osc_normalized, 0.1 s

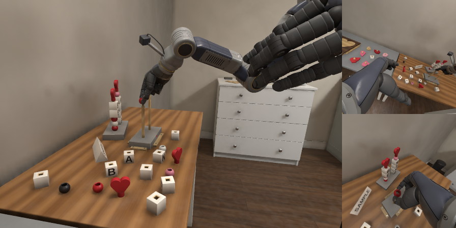R 614 -309 167, 40 9 -91, 16 -99 -3, 10, tips 16 29 124, 15 64 125, 7 45 63, -10 42 56, -22 42 51. L 445 160 320, 8 -80 -59, -99 -15 6, 96, tips 15 12 123, 21 -106 124, 4 -106 125, -13 -107 122, -28 -104 102. Base. Camera 644 400 321, -17 -94 -28, -98 17 2

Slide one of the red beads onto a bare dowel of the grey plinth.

[0.001, 0.000, -0.054, 0.000, 0.000, 0.000, 1.00, 0.000, 0.000, 0.000, 0.000, 0.000, 0.000, 0.000, 0.000, 0.000, 0.000, 0.000, 0.000, 0.000, 0.000, 0.000, 0.000, 0.000, 0.000, 0.000, 0.000, 0.000, -1.00, 0.000, 0.000, 0.000, 0.000, 0.000, 0.000, 0.000, 0.000, 0.000, 0.000, 0.000, 0.000, 0.000, 0.000, 0.000, 0.000, 0.000, 0.000]
